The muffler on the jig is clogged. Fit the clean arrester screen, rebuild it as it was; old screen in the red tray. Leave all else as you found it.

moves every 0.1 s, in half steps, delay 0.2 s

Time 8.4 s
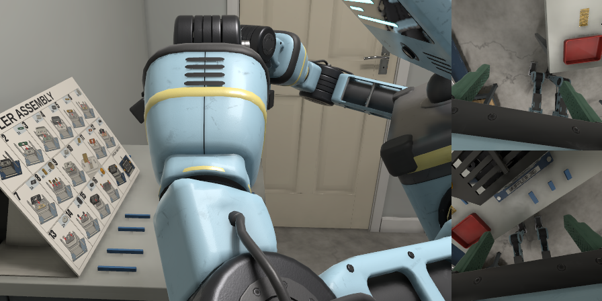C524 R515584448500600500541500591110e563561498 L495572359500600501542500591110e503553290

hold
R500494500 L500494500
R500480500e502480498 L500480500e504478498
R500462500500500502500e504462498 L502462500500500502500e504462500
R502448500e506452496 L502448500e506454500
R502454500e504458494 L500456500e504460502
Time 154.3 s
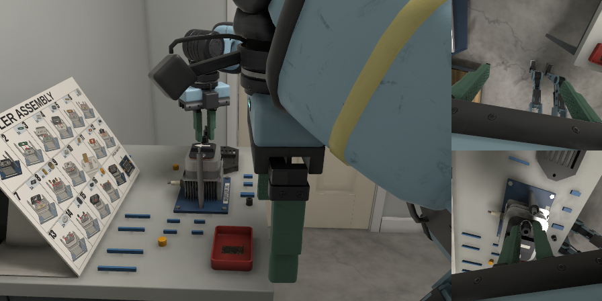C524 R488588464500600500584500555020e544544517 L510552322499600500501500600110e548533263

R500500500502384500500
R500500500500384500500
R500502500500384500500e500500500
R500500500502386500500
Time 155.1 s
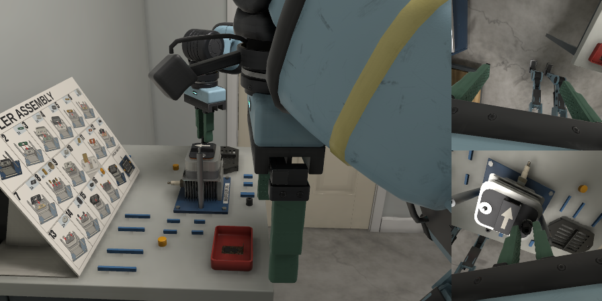C524 R488588464500600500443500582020e544545516 L511552322499600500501500600110e548533263

R500500498500384502500
R500500500500384500500e500498500
R500500502502384500500
R500500500502386500500
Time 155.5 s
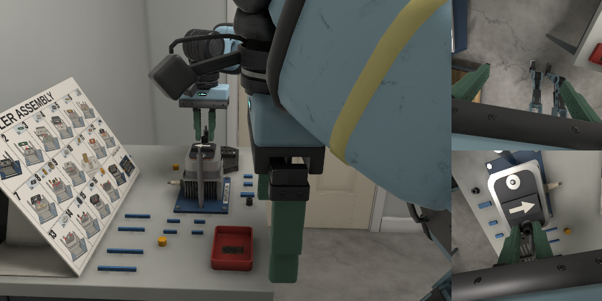C524 R488588464500600500400500499020e544545517 L511552322499600500501500600110e548533263

R500500498500386500500
R500500500500384500500e500500500
R500500502500384502500
R500500500500384502500
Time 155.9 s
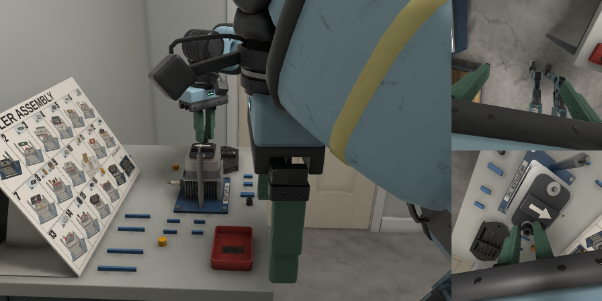C524 R488588464500600500434500424020e544546516 L511552322499600500501500600110e548533263

R500500500502388500480e500498500
R500500500502422500500
R500500500500468500500
hold
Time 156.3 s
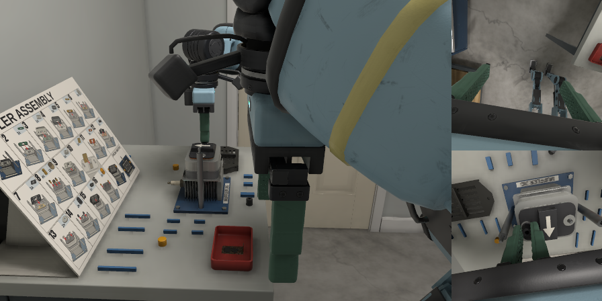C524 R488588464500600500510500401013e544546516 L511552322499600500501500600110e548533263

hold
hold
R500500500500548500500
R500500500500596500500
R500500500500614500500e500498500
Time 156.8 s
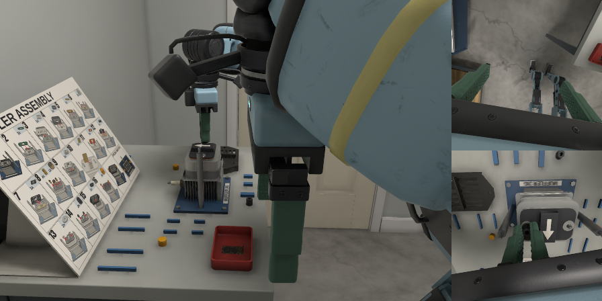C524 R488588464500600500517500401012e544546516 L511552322499600500501500600110e548533263

R500500500498614500500
R500500502498616500500
R500500502498616500500e500496500
R500500502500616500500
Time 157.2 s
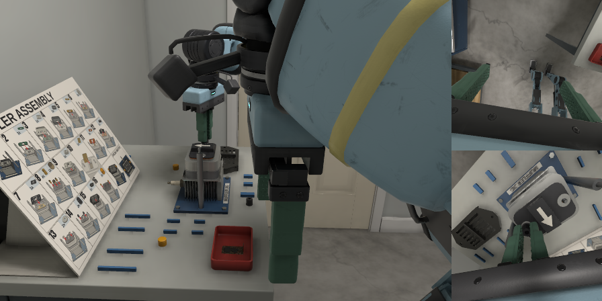C524 R488588464500600500453500412012e544546516 L510552322499600500501500600110e548533263

R500500502500616500500
R500498502498616500500e502496502
R502498502498614500500
R502498502500616500500
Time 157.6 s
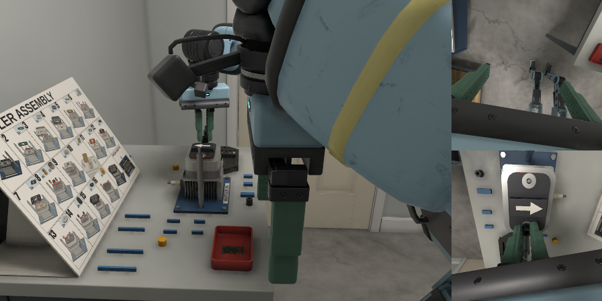C524 R488588463500600500401500489012e543546516 L510552322499600500501500600110e548533263

R502498502500616500500e502494500
R502498502498616500500
R504498502498616500500
R504498502498616498500e500494500
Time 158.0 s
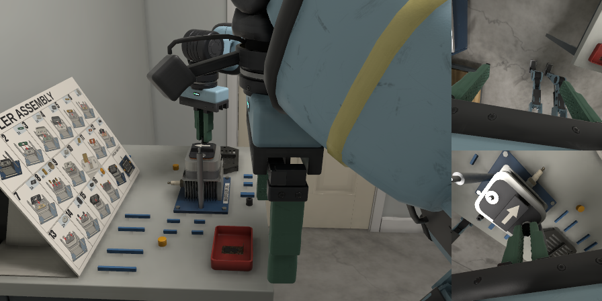C524 R488588464500600500426500567012e544545516 L510552322499600500501500600110e548533263

R504498502500614498500
R504498502500614498500
R504498500498616498500
R504498500498616498500e502496502
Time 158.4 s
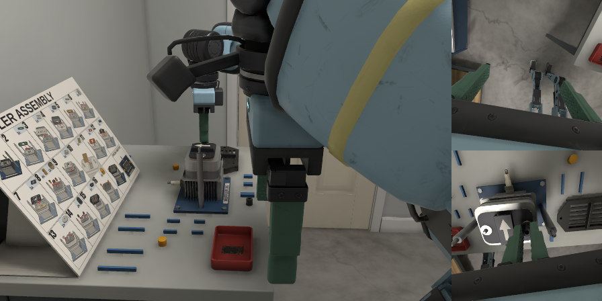C524 R488588464500600500502500600012e544544517 L510552322500600500501500600110e549532263

R504498500498616500500
R504498500498616500500
R504498498498614498500e500496500
R502498498498614498500
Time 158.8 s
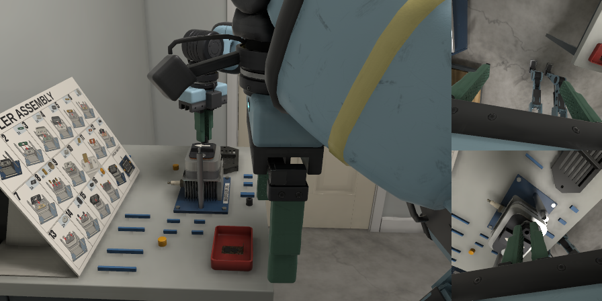C524 R488588464500600500570500571012e544544517 L510552322499600500501500600110e549532263

R502498498498606500500
R502498498498594500500
R502498498498568500500e502496502
R502498498500542500514
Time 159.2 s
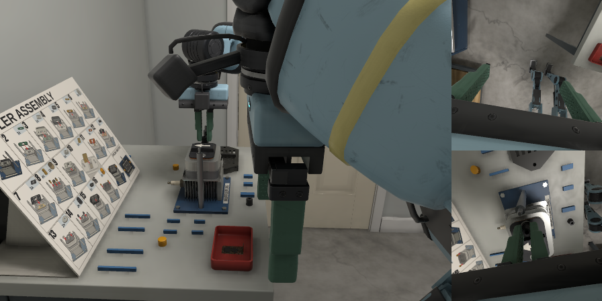C524 R488588464500600500599500486012e544544517 L510552322499600500501500600110e548533263

R500498498500520500508
hold
hold
hold
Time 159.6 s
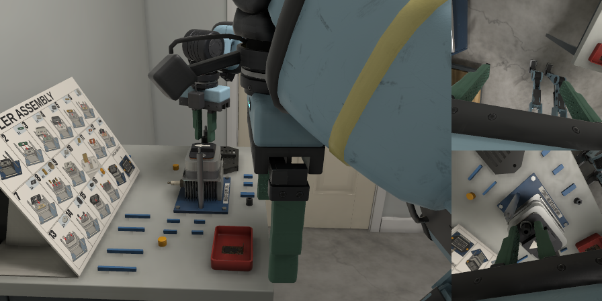C524 R488588464500600501588500452025e544543517 L511552322499600500501500600110e548533263

hold
R502500500500454500500
R502500500500406500500
R500500500500386500500e500500500
R500500502500386500500
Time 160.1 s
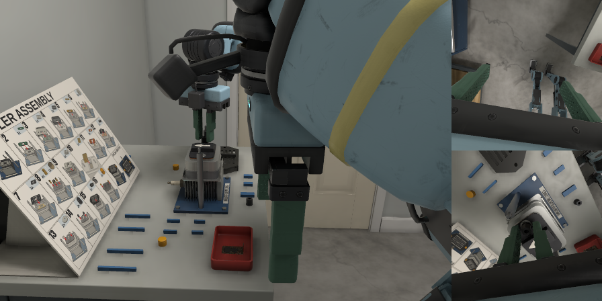C524 R488588464500600500593500464020e544543517 L511552322499600500501500600110e548533263

R500500500502384500500
R500500500502384500500e500502500
R500500500500384500500
R500500500500384500500e500500500
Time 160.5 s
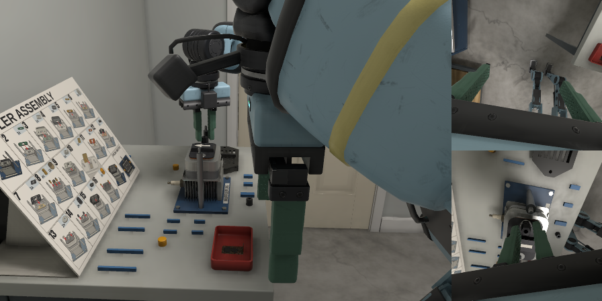C524 R488587464500600500589500546020e544544517 L511552322499600500501500600110e548533263

R500502500502386500500
R500498500502386500500
R500500500500386500500e500500500
R498500500500384500500
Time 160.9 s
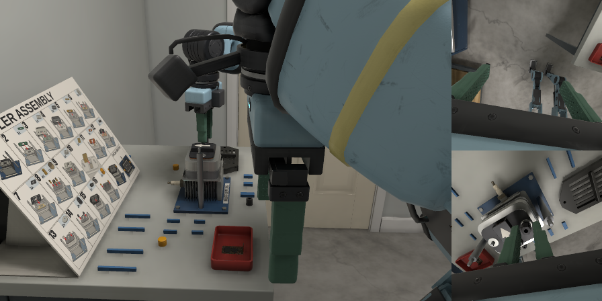C524 R488588464500600500524500597020e544544517 L511552322499600500501500600110e548533263

R500500500500384500500
R500500500502384500500e500500500
R500500500502384502500
R500500500500384502500
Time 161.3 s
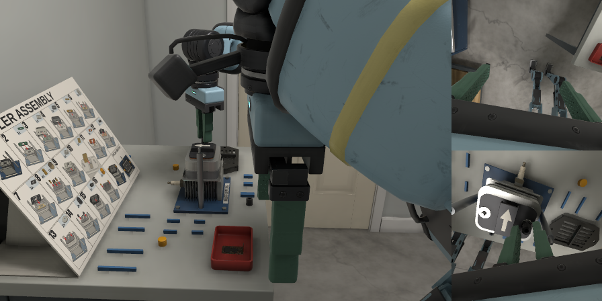C524 R488588464500600500443501582020e544545516 L511552322499600500501500600110e548533263

R500500500500384500500e500500500
R500500500502386500500
R500500500502386500500
R500502500500384500500e500500500
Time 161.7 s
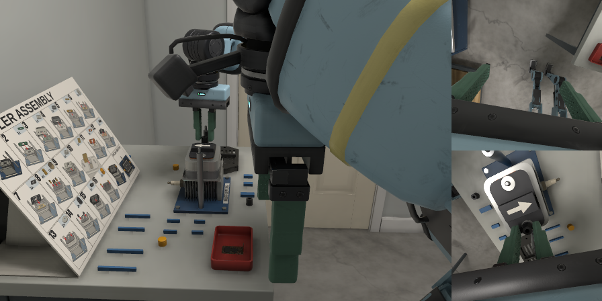C524 R488588464500600500401500510020e544545517 L511552322499600500501500600110e548533263

R500500500500384500500
R500498500500384502500
R500500500502386500500
R500500500502386500500e500498500
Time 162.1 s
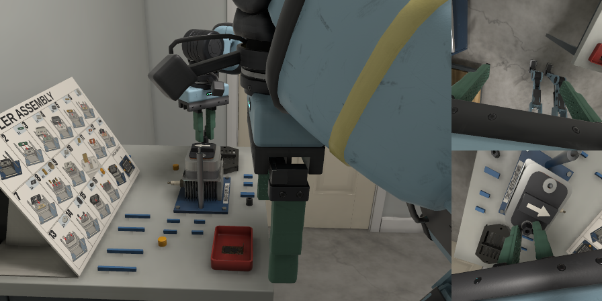C524 R488587464500600500427500432020e544545517 L510552322499600500501500600110e548533263

R500500500500388500480
R500500500500422500500
R500500500500468500500
hold
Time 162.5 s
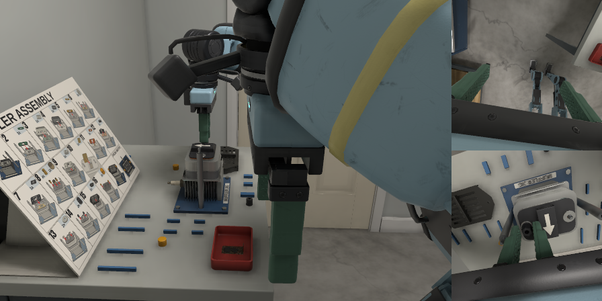C524 R488588464500600500503500400020e544546516 L510552322499600500501500600110e548533263

hold
hold
R500500500500548500500
R500500500500596500500e502496502
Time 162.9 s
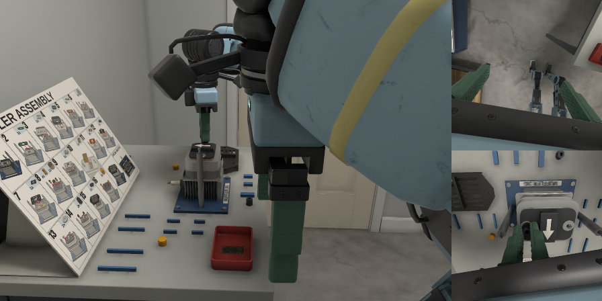C524 R488588464500600500517500401012e544546516 L511552322499600500501500600110e548533263

R500500500500614500500
R500500500500614500500
R500500502500616500500e500498500
R500500502498616500500
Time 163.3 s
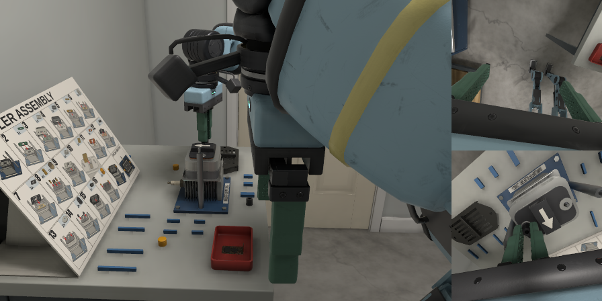C524 R488588464500600500453500412012e544546516 L511552322499600500501500600110e548533263

R500500502498616500500
R500500502500616500500e500496500
R500500502500616500500
R502500502500616500500
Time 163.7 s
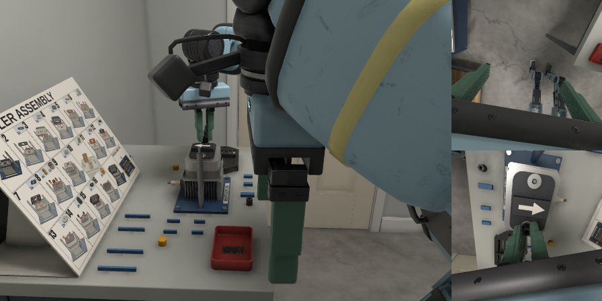C524 R488588464500600500402500478012e544546516 L510552322499600500501500600110e548533263

R502500502498616500500e504492502
R502500502498614500500
R502500502498616498500
R502500502500616498500
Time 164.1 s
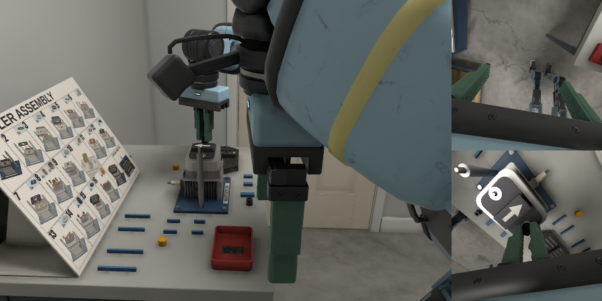C524 R488588464499600500419500559012e544545516 L510552322499600500501500600110e548533263

R504500502500616498500e502494502
R504500502498614498500
R504500502498614498500
R504500500498616498500
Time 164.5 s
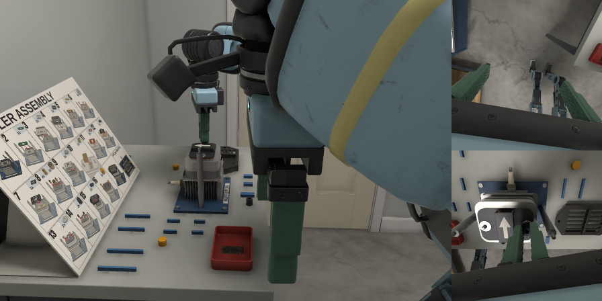C524 R488588464500600500492500600012e544544516 L510552322500600500501500600110e549532263

R504498500498616498500e500496500
R504498500498616498500
R504498500498616500500
R504498500498616500500e500498500
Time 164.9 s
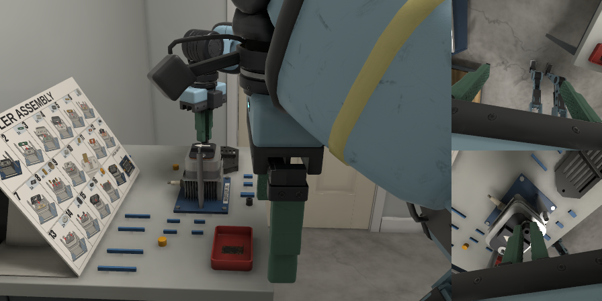C524 R488588464500600500570500572012e544544517 L510552322499600500501500600110e549532263

R502498498498614500500
R502498498498606500500e500496500
R502498498498594500500
R502498498498568500500
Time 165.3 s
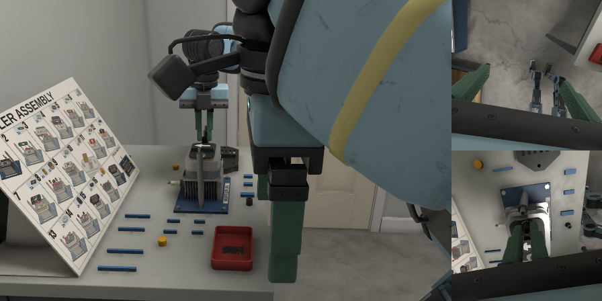C524 R488588464500600500600500495012e544544517 L510552322499600500501500600110e548533263

R502498498498542500514
R502498498498520500508
hold
hold
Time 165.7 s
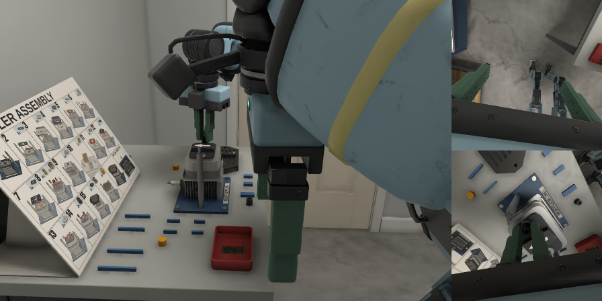C524 R488588464500600500588500453020e544544517 L510552322499600500501500600110e548533263

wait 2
R500500502502454500500e500494500
R500500500502406500500
R498500500500386500500
R498500500500384500500e500502500
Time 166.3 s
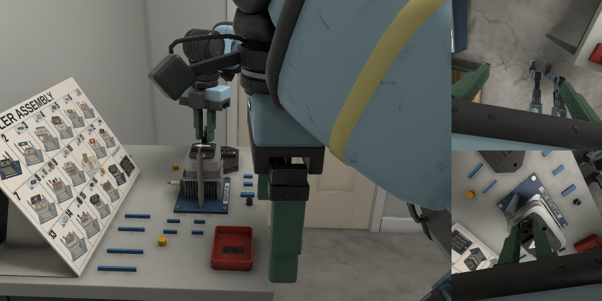C524 R488588464500600500593500463020e544543517 L511552322499600500501500600110e548533263

R500500500502384500500
R502500500502384500500
R500502500500386500500e500500500
R500500500500386500500
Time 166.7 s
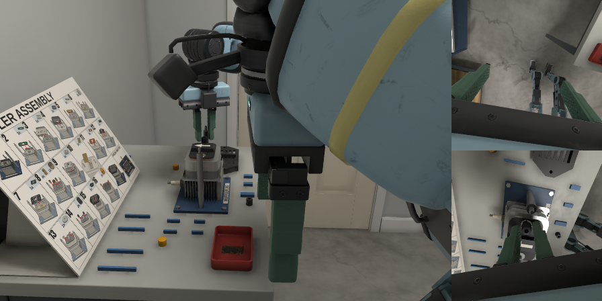C524 R488587464500600500589500546020e544544517 L510552322499600500501500600110e548533263

R500498500502384500500
R500500500502384500500
R500500500500384500500e500500500
R500500500500384500500
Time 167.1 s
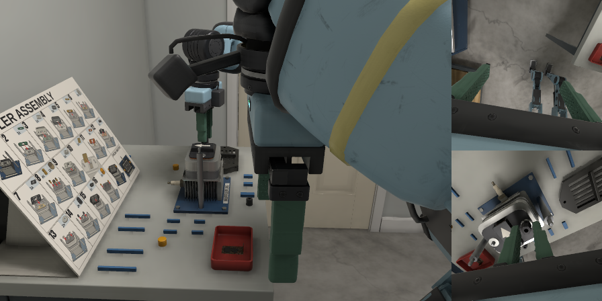C524 R488587464500600500524500597020e544544517 L511552322499600500501500600110e548533263

R500500500500386500500
R500500500502384500500e500500500
R500500500502384502500
R500500500500386502500
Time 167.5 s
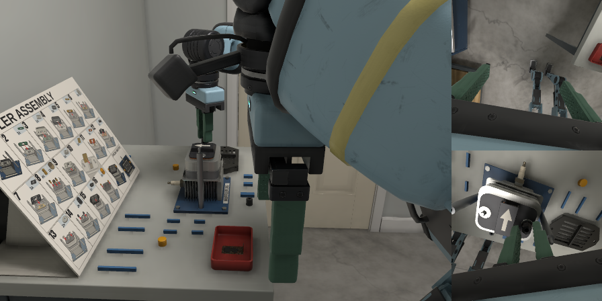C524 R488587464500600500443501582020e544545517 L511552322499600500501500600110e548533263

R500500500500386500500e500500500
R500500500502384500500
R500500500502384500500
R500502500502384500500e500500500
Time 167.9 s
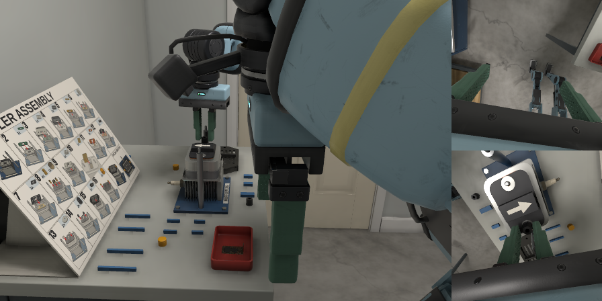C524 R488588464500600500401500511020e544545517 L511552322499600500501500600110e548533263

R500500500500386500500
R500498500500384500500
R500500500500384500500
R500500500500386502500e500498500
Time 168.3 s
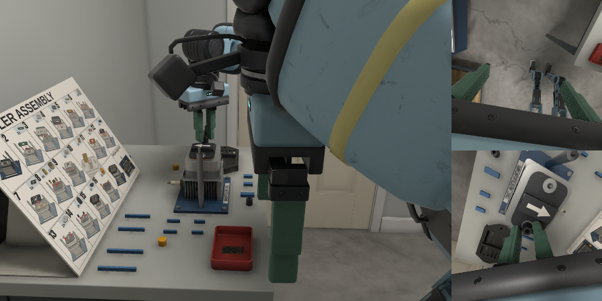C524 R488587464500600500427500432020e544545516 L510552322499600500501500600110e548533263

R500500500500388502480
R500500500502422500500
R500500500502468500500
R500500500500494500500
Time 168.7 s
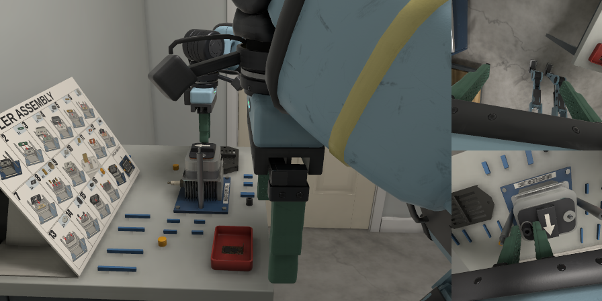C524 R488587464500600500502500400020e544546517 L510552322499600500501500600110e548533263

hold
hold
R500500500500548500500
R500500500498596500500e502496502
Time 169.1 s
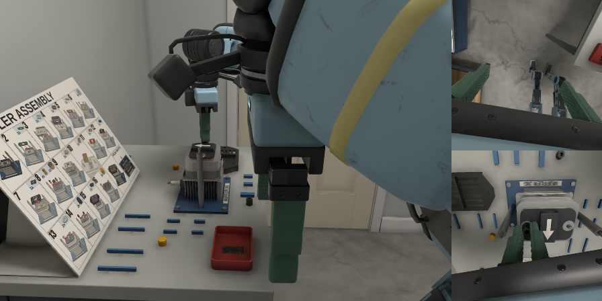C524 R488587464500600500517500401012e544546516 L511552322499600500501500600110e548533263

R500500500498614500500
R500500500500614500500
R500500502500616500500e500498500
R500500502498616500500
